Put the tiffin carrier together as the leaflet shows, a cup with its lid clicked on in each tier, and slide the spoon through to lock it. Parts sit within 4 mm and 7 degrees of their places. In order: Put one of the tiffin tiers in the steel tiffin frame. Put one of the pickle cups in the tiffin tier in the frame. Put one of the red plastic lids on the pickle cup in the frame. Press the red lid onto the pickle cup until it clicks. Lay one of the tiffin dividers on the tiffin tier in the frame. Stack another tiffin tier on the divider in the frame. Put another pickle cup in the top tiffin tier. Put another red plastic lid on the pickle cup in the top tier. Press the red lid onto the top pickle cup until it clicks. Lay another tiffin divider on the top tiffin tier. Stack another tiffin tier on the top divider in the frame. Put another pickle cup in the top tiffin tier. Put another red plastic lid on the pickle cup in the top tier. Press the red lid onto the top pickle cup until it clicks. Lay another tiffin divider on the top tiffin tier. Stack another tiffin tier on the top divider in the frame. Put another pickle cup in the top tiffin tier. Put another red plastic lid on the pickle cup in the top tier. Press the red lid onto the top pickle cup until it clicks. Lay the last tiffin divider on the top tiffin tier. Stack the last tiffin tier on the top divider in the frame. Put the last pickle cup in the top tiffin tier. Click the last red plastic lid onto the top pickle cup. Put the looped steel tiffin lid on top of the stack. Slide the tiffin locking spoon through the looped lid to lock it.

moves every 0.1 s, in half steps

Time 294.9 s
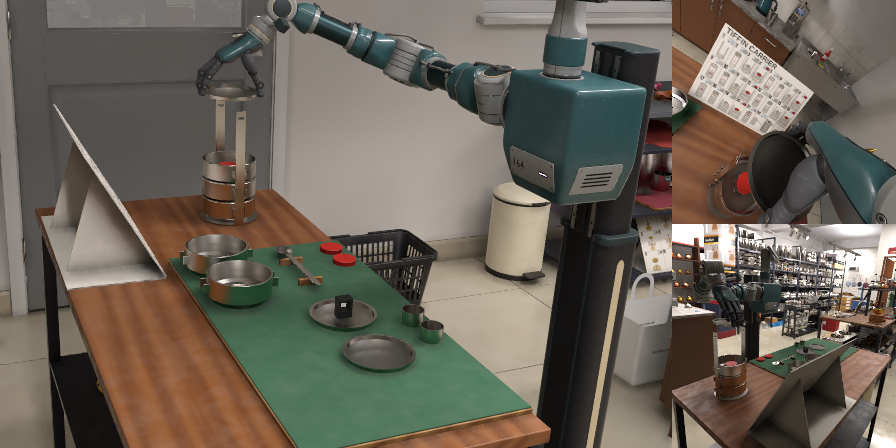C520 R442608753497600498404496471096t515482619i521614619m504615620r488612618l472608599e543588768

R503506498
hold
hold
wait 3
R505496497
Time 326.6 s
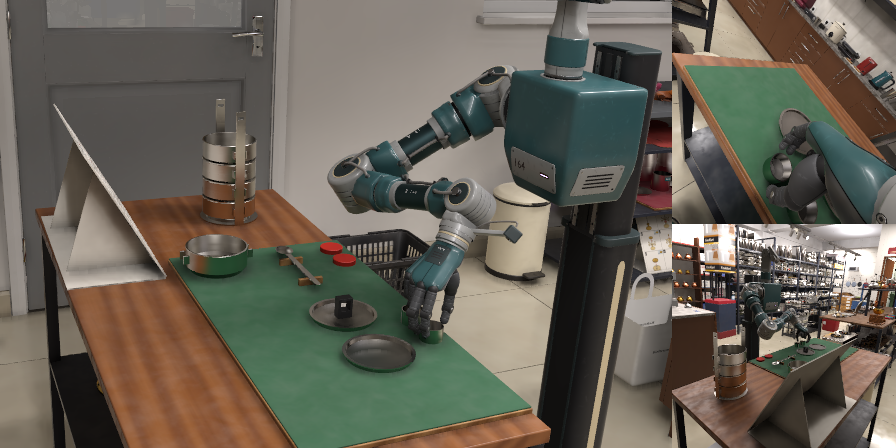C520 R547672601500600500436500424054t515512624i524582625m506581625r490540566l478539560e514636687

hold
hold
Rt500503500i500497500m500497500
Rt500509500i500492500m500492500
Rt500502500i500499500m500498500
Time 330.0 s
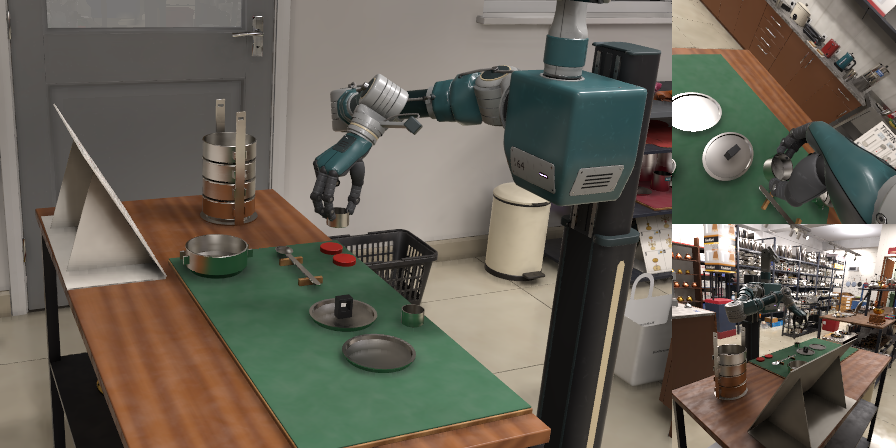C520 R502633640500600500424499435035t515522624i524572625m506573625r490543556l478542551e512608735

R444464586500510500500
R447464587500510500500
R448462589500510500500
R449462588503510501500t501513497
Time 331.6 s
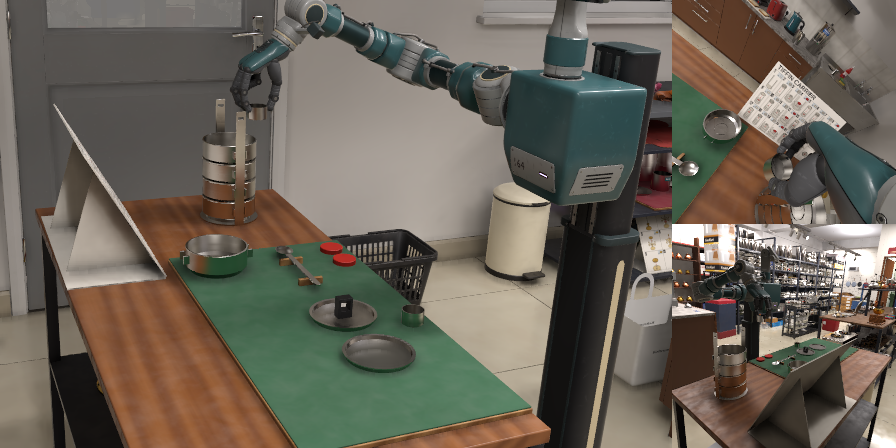C520 R459604718499600499409499459035t516522624i524571625m506572625r490543556l478542551e545587769

R455492598501510502500t501517496
R455498598501510502500
R455500598503510501500
R458502594503510501500
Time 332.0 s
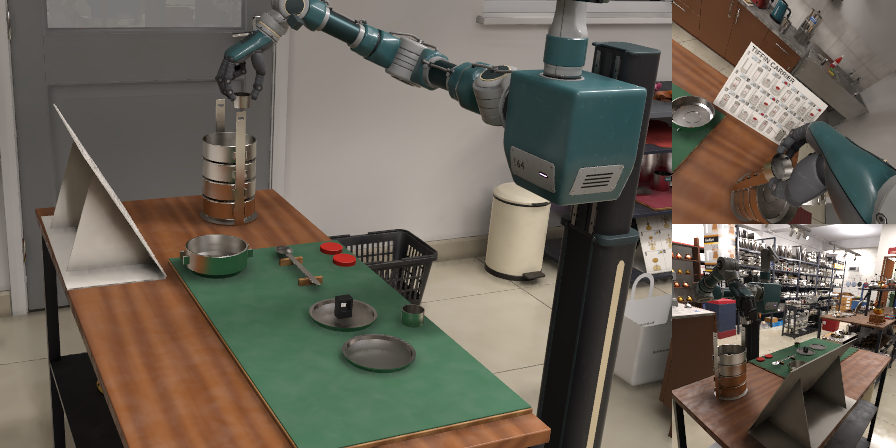C520 R448604739499600499406499466035t516522624i524571625m506572625r490543556l478542551e544588768

R464516581501510502500
R472538563
R486562539502504499500
R496578516
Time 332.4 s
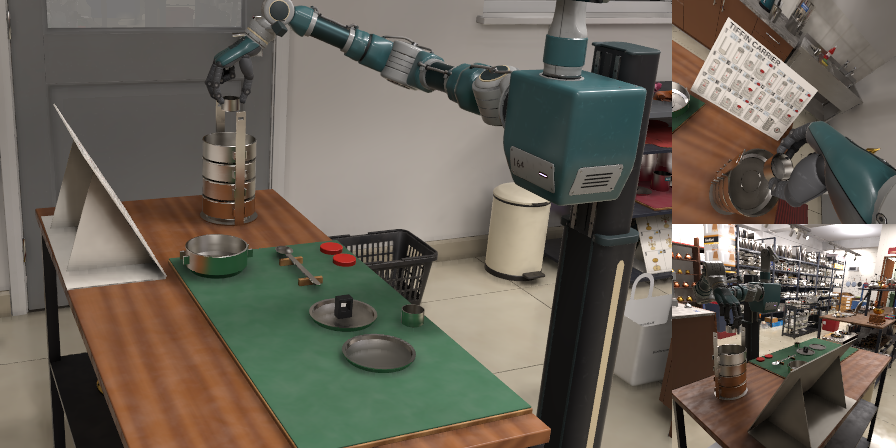C520 R441612753499600499405499470035t516522624i524571625m506572625r490543556l478542551e542589768

R502586503t500514497i499494499m500492498
R502584499t500512498i499495499m500493498
R503572501t500514497i499494499m500492498
R503556498t500513497i499495499m500493498
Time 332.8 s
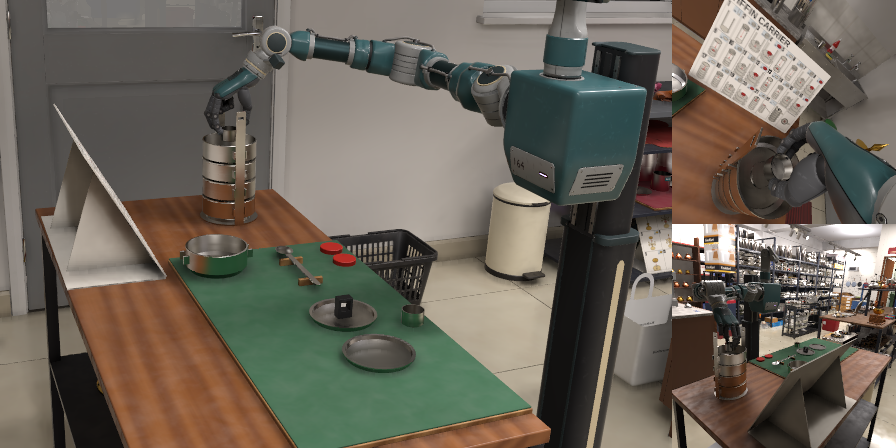C520 R441629754500600500404500471035t516522624i524572625m506572625r490543556l478542551e545588769

R503534498t500512498
R503516498
hold
hold
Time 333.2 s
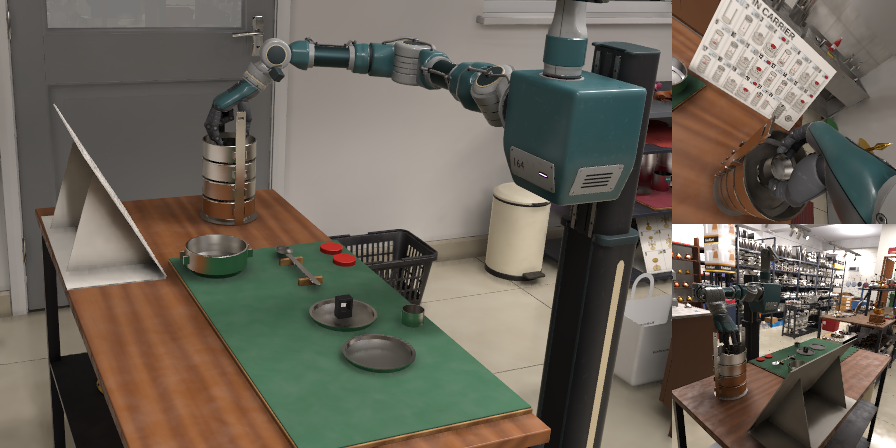C520 R441634754499600500404499471035t516521624i523571625m506572625r490543556l478542551e546588770

R503498498
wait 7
R503496498
hold
hold
hold
R502506499
R502514499498500501500
R503516498
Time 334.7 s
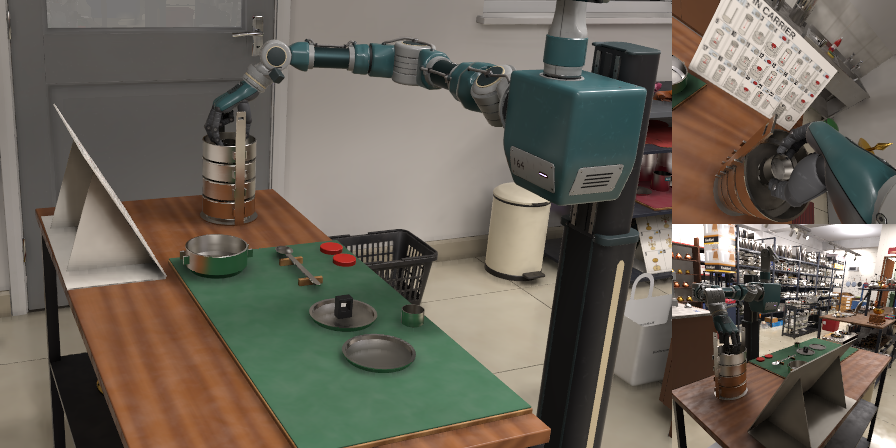C520 R441636754499600500404499471035t516521624i523571625m506572625r490543556l478542551e546588770

R503512498
R503510498
R503508498t499509498i500496499m500495499
R503504498t500503500i500499500m500498500
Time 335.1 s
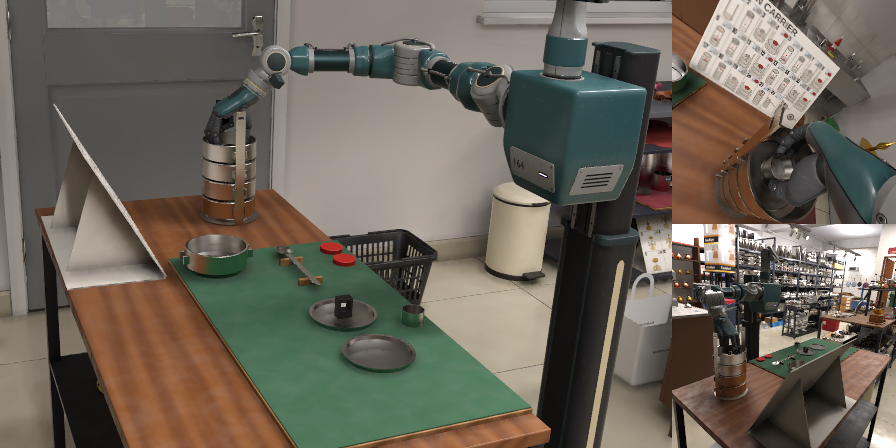C520 R441638754499600499404499471035t515521624i524571625m506572625r490543556l478542551e546588770

Rt500499500i500501500m500501500
Rt501499500i500502500m500501500
Rt500498500i500502500m500502500
Rt500498500i500502500m500502500
Rt500495500i500505500m500505500r500499501l500499501
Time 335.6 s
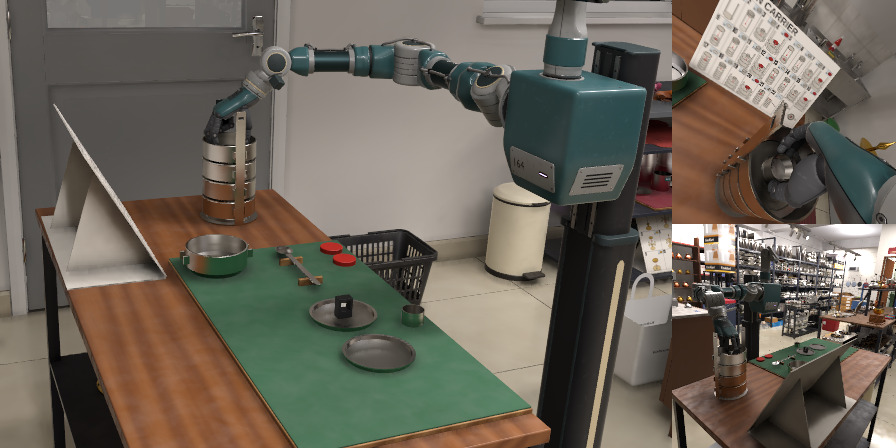C520 R441639754499600499404499471042t515518625i524575625m506576625r490543556l478542551e546588770

Rm500504500r500498504
Rl501498505
Rt500499500r500499507
hold
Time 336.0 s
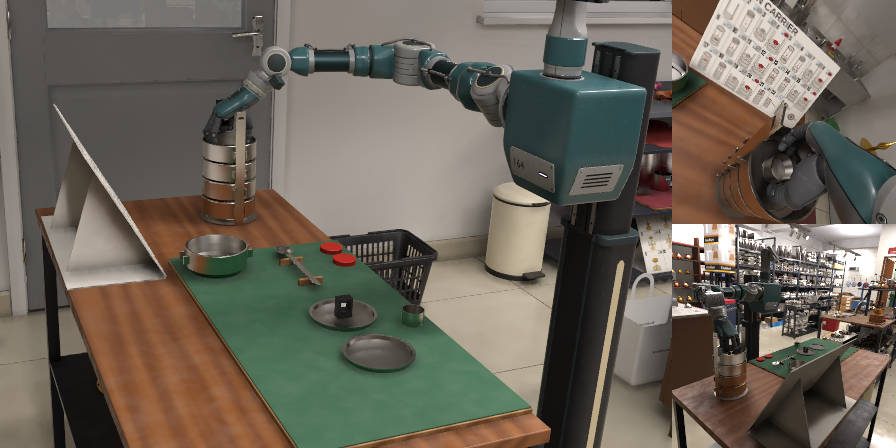C520 R441639754499600499404499471049t515515625i524578625m506579626r490540563l479539556e546588770

Rr500500504l500500502
Rl500500502
Rr500500501
Rr500500501l500500502
R502494499
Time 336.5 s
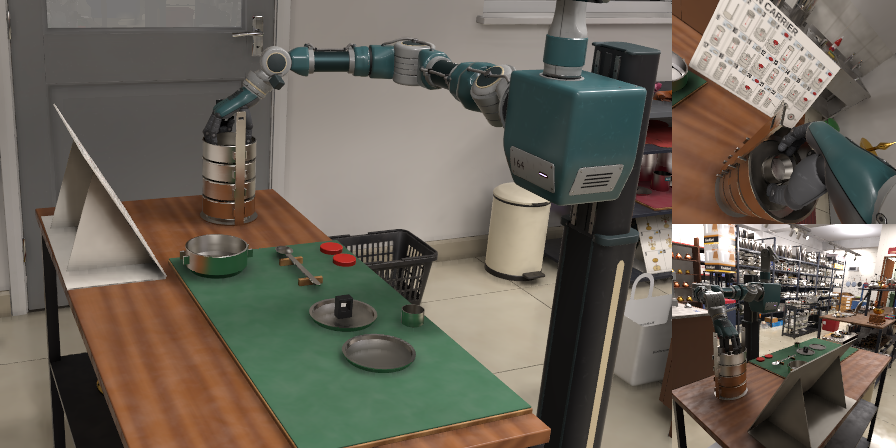C520 R441639754499600499404499471049t515514625i524578625m506579626r490540566l478539558e546588770

R502476499l500500502
R503452498
R503422498
R503400498
